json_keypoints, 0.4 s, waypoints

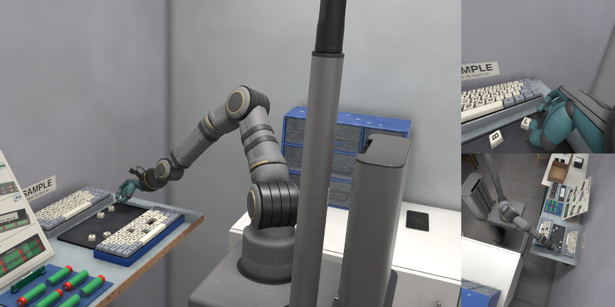R 592 -156 29, 51 45 -73, 66 -75 0, 11, tips 15 23 90, 14 56 92, 6 37 62. Base. Camera -237 980 635, 36 -88 -31, -92 -39 4
{"arm": {"points": [530.3, -210.6, 116.4, 581.7, -144.8, 28.9, 602.0, -167.6, 29.0], "thumb": [14.7, 23.1, 90.0], "index": [14.4, 56.0, 92.0], "middle": [5.6, 36.7, 61.7]}, "base": [0.0, 0.0, 0.000]}

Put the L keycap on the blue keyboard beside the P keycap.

{"arm": {"points": [544.0, -198.2, 101.2, 594.4, -132.3, 13.2, 614.9, -155.2, 13.1], "thumb": [14.7, 23.0, 90.0], "index": [15.0, 55.8, 91.2], "middle": [5.7, 36.7, 61.9]}, "base": [0.0, 0.1, 0.000]}
